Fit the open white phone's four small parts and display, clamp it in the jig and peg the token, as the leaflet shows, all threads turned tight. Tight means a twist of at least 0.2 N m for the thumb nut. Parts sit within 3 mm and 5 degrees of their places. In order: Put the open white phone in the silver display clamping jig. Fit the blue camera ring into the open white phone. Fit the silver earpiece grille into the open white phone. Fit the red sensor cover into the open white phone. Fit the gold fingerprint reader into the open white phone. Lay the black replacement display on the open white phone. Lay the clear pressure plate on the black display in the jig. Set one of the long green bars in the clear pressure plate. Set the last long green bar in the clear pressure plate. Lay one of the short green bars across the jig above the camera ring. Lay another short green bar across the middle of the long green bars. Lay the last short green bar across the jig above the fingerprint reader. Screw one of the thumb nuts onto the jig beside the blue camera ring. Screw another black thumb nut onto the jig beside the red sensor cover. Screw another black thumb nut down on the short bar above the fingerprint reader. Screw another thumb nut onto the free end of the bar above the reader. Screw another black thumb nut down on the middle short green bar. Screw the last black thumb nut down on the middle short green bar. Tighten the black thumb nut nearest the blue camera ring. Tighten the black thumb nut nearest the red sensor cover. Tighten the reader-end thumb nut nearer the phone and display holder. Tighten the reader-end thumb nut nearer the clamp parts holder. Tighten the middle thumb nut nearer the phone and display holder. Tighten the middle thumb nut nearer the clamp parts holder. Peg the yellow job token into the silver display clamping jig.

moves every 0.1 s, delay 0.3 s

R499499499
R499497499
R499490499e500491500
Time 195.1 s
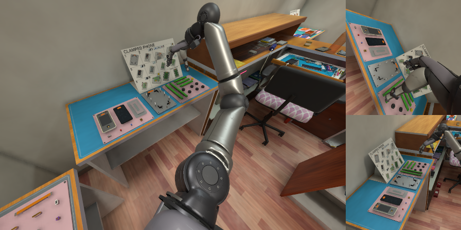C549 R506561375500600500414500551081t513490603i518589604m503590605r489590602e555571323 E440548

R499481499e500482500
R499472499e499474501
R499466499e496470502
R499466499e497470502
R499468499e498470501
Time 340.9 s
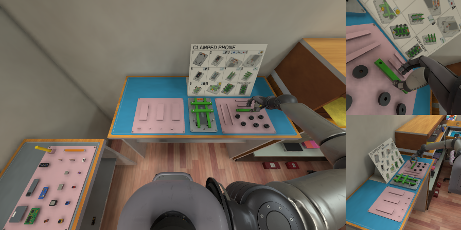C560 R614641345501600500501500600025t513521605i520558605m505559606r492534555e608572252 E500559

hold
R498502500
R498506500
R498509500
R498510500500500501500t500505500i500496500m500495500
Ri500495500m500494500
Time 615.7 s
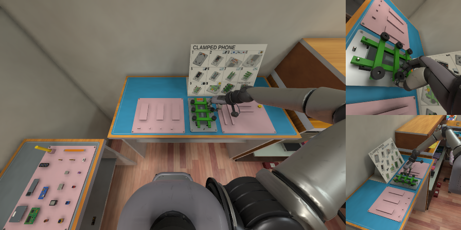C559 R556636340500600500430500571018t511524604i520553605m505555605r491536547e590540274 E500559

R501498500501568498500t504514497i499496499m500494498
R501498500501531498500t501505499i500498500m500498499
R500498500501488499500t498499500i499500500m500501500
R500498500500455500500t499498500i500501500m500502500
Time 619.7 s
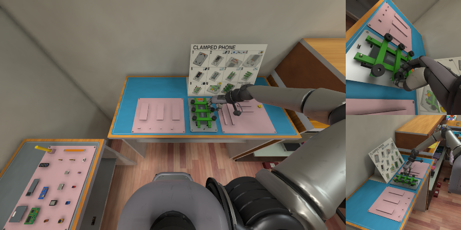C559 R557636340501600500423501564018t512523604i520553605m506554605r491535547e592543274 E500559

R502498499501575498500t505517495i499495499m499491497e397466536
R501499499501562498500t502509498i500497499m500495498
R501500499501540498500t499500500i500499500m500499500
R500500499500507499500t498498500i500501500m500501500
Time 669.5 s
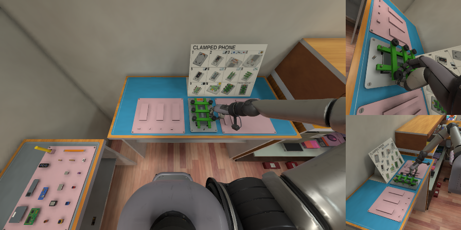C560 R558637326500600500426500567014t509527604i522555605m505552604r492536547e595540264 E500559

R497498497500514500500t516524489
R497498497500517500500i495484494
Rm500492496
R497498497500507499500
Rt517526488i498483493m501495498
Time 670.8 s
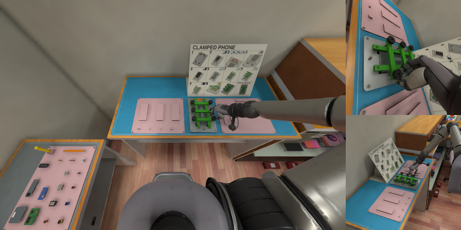C560 R557636327500600500426500567014t509526604i519556605m504549603r492536547e595540264 E500559

R498491496500464501500t502493500i500505500m501509501r500499504
R497487499500475501500t503493500i501502500m501509501
R493486502500479500500t503495500r500499504
R483490508500479500500t502499500m501502501r500499504
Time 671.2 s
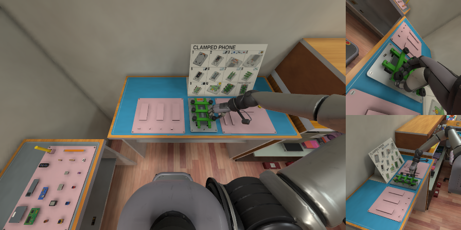C560 R557635326500600500401500515025t510521604i519561605m504556604r492536548e597547269 E500559

R472494515500479499500r500499504
R463497519500478500500
R458499521500478500500r500500502
R457499521500478500500r500500501
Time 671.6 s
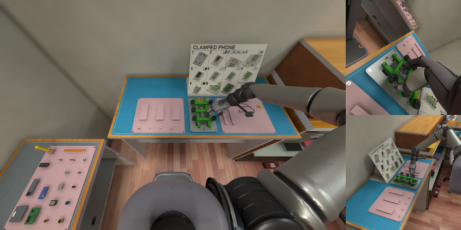C559 R553632328500600500400500491032t513517604i520561605m505562605r492534553e593547275 E500559

R457500521500478500500
R459500519500478500500
R464501517500479500500
R474505511500479501500
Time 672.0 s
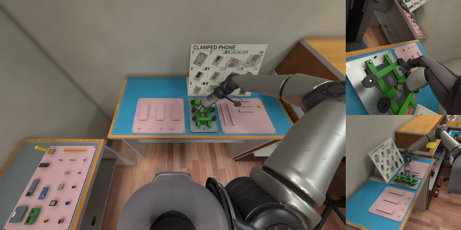C560 R539632336500600500407500464032t513517604i520561605m505561605r492534555e582548287 E500559

R486509506500479501500
R494511501500480500500
R498511500501483500500t500503500i500496500m500496500
R499507499501489500500t500511500i500489500m500489500
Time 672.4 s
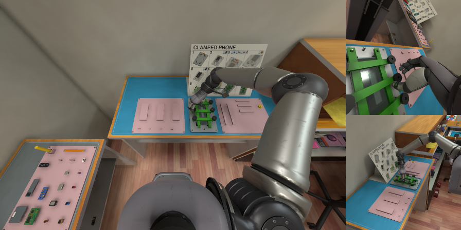C560 R531634340500600500418499442032t513517604i520561605m505561605r492534555e572553296 E500559

Rt500506499i499497499m500497499
R499500499t500501500i500498500m499500500
Rt501507498i499495499m500495498
Rt502518495i499489498m500489497r500500498
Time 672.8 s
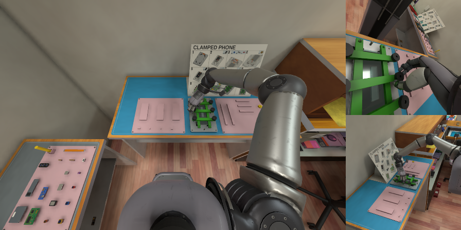C560 R531636340499600500426500433022t513522604i520556605m506557605r492534555e569556298 E500559

R499499499500502499500t503528489i498484495m499484494
R499499499500514499500t503528488i498485494r500500498
R500499499500529500500t503529488i498485494m499485494r500500498
R499499500500540500500t503521493i498489497m501489496r500500498
R499499499500543500500t502520493i498490497m501490496r500500498
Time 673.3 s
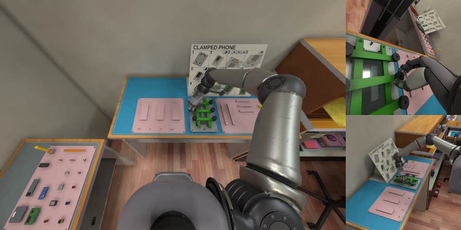C560 R531636340500600500424500435017t512524604i520553605m504554605r492534553e569555298 E500559

R499499500500532500500t503521492m501488495r500500498
Rt503524490i497487495m500487494r500500498
Rt503520493i497490496m500488495r500500498
Rt504521493i497489496r500501498
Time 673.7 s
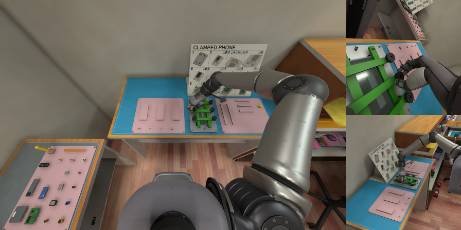C559 R531636340500600500404500473017t512524604i521553605m505555605r492534551e576551293 E500559

Rt504524491i497487495m499486494r500501498
Rt504527489i497485495m499485494
R500499500500506500500t505528488i497485494m500485493r500501499
R499499500500515500500r500501499
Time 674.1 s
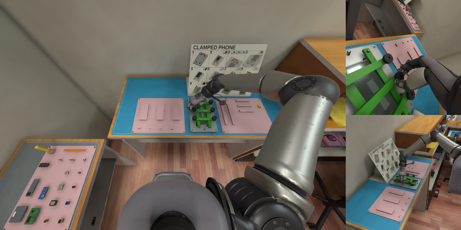C560 R531636340500600500402500478017t512524604i521553605m505555605r492535548e577551292 E500559

R499499500500519500500
R500499500500515500500
Rt504525490i497486495m499486494
Rt505527489m498485494
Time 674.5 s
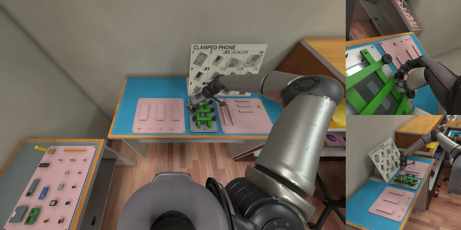C560 R531636340500600500401500490017t512524604i521553605m506555605r492536547e579550291 E500559

Rt505528488i496485494m498484493
hold
R499499500501503500500i497484494
R499499500501516499500
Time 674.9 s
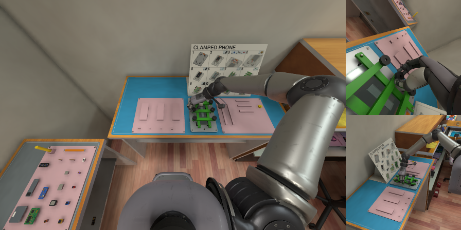C560 R531636340500600500400499497017t512525604i521553605m504555605r492536547e580549290 E500559

R499499500500528499500
R500499500500527500500
hold
hold
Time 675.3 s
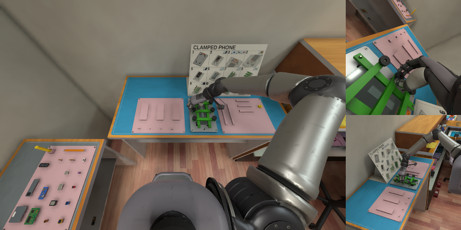C560 R531636340500600500401500510016t512525604i522553605m504555605r492536547e580547288 E500559

hold
hold
hold
R500499501500516499500
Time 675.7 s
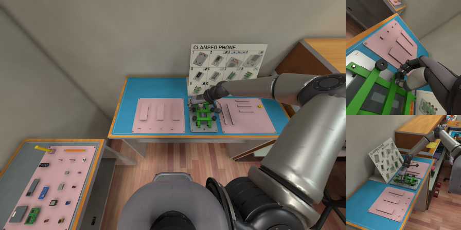C560 R531636340499600500403499525016t511525604i522552605m504555605r492536547e581545287 E500559

R500499501500529499500
R500499500500528500500
R500499500501518500500t507527488i495484493
hold
R501499501
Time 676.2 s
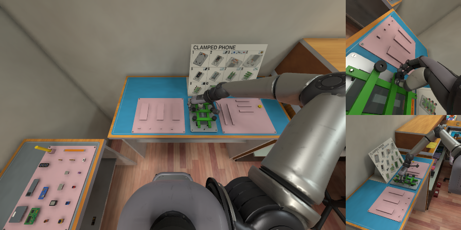C559 R531636340500600500409500541016t511525604i522552605m504555605r492536547e581542286 E500559

hold
hold
R500499500500515500500
R500499500500527500500
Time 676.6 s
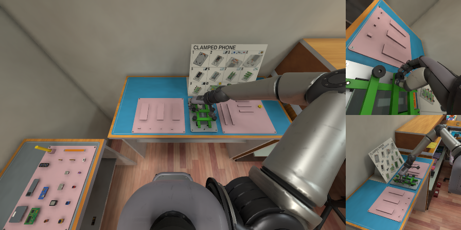C560 R531636340500600500414499551017t512525604i519554605m504555605r492536547e581541285 E500559

R501499500500527500500
R501499500500517499500
hold
hold
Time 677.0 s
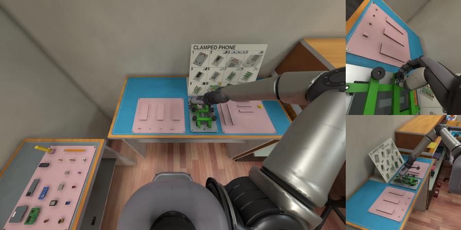C560 R531636340499600500423499564017t511525604i518554605m504554605r492536547e578538285 E500559

hold
hold
R502500501t501514496i500492498m500492497
R501500501500497500500t499500500i500499500m500499500
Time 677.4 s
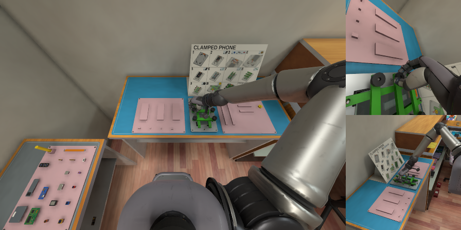C560 R531636340500600500430500571016t516526604i518553605m504555605r492536547e577536285 E500559

R501499501500478500500t500498500i500501500m500501500
R500500501500456500500t500498500i499503500m500502500
R501500500500439500500t500497500i499504500m500504500e514534509
R502500500500435500500t496505500i501497500m501497499r500498508
R501499500500451500500t497517496i501490498m501490497r500498507
R499499499500472500500t500527490i500484495m500485494r500499503
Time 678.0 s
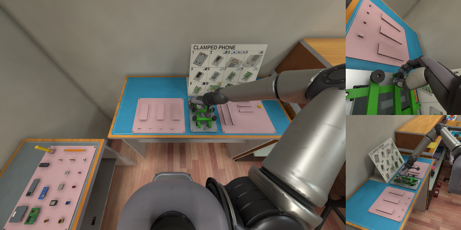C559 R530636340500600500409500542023t517522604i518557605m504557606r492536547e580543286 E500559

Rt501529487i498484494m500485493r500500498
Rt500526489i498487495m500488494
Rt499528487i498486495m500487494r500500498
R499499498500502500500r500500498
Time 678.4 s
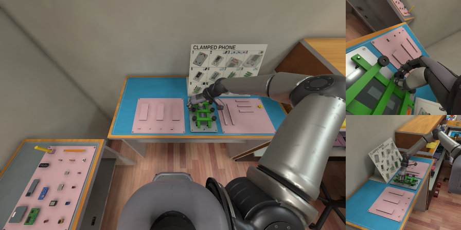C560 R531636340500600500400500502016t517525604i520554605m505554605r492534553e580548289 E500559

R499499498500514500500r500500498
R499499498500528500500r500501498
R499499498500539500500
R499499499500542500500t500524490i497488496m499487495r500501499
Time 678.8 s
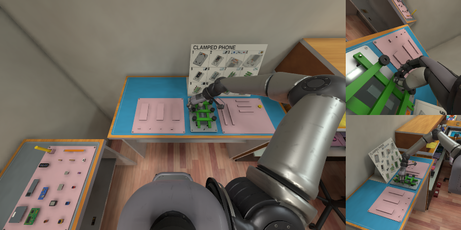C560 R531636340500600500400500502016t517526604i521554605m505554605r492534550e580548289 E500559

R499499500500532500500t502519493i497491497m499489496r500501499
Rt505520493i498492497m499488495
Rt508523491i498491497m499486494
Rt510526489i498490496m499484493
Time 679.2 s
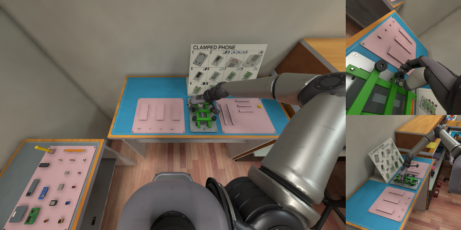C559 R530636340500600500409500540016t510526604i520553605m505557606r492535548e580542286 E500559

Rt511529487i498489496m499483493
hold
R500499501500508500500m499483492
R499499501500522500500t511529486i497488495
